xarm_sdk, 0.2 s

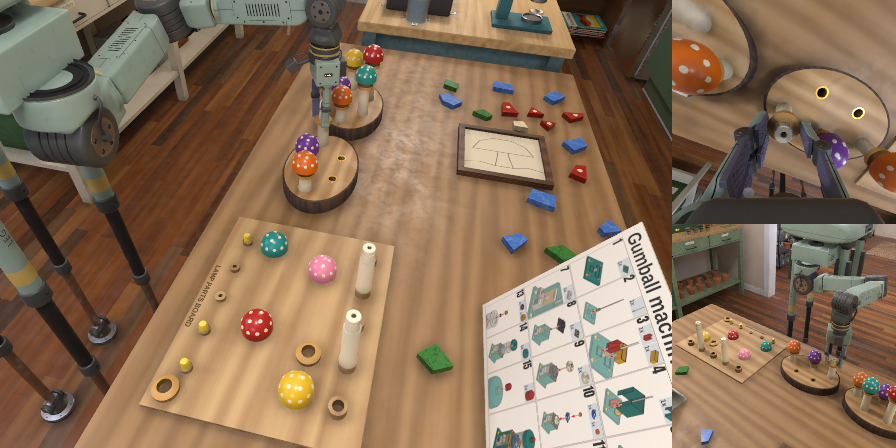R 612 335 121, 0 0 -100, 37 -93 0, 40. Base. Camera 759 -581 689, -7 70 -71, 99 15 5
arm.set_servo_cartesian([612.2, 335.2, 120.7, -179.9, -0.1, 21.6])
arm.set_gripper_position(281)
base.move(0.0, 0.0, 0.0)

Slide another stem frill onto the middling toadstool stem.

arm.set_servo_cartesian([612.2, 335.2, 116.0, -179.9, -0.1, 21.6])
arm.set_gripper_position(230)
base.move(0.1, 0.0, 0.0)
